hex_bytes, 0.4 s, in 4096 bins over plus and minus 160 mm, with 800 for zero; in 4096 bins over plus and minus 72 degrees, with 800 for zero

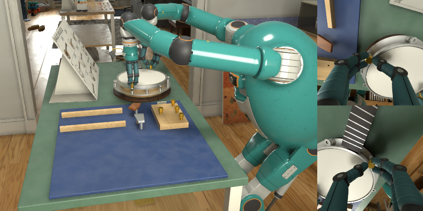R -38 480 1536, 1 100 -1, 76 0 65, 7, tips 0 -13 145, 12 12 146, -12 11 145. L -108 481 1319, 1 100 -1, -30 1 95, 7, tips 0 13 145, 12 -11 146, -12 -12 146. Base. Camera 568, 0 41 91, 100 0 0

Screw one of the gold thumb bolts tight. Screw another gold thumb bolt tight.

8108097FB801806D36FFF8008008008008008008008008007EE7F98017FE801D36FFF800800800800800800800800800800800800
